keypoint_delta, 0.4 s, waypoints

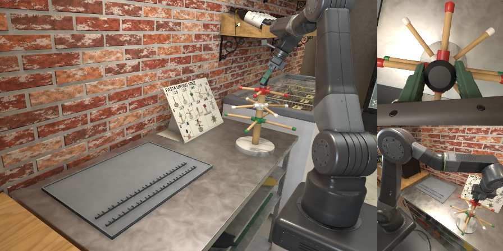R 356 231 1251, -39 91 13, 32 0 95, 39. Base. Camera 577, 2 35 94, 100 -5 0

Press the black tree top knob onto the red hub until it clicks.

R502500523525500453468500449 B500500500
